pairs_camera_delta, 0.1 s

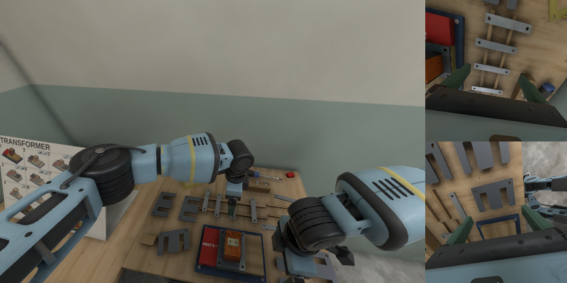R 190 315 413, 1 78 62, -16 61 -77, 106. L 70 203 553, 0 79 62, 16 -61 77, 106. Head 0 38. Camera 564, 0 -79 -62

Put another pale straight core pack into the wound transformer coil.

R: position x=+24 y=+5 z=-5 rotation rx=+0.0 ry=+0.1 rz=-0.2 | L: position x=+0 y=+1 z=+0 rotation rx=+0.0 ry=+0.1 rz=+0.0
